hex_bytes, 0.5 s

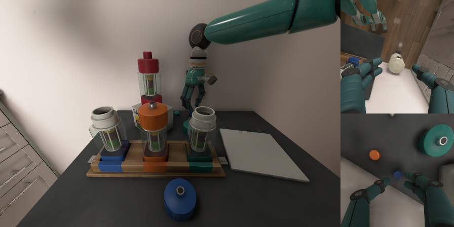R 95 207 427, 0 100 0, -79 0 -61, 29, tips 0 -24 145, 12 23 146, -12 22 147. L -344 29 57, -1 100 -8, -97 -3 -24, 65, tips 0 41 145, 12 -40 147, -12 -40 147. Base. Head -22 30. Camera 258, 0 50 87, 100 0 0

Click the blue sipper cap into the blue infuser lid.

7F17F98718008007E3C2F8008008008008008008008008008008008008008008007A8800800800800800800800800800800800800800800
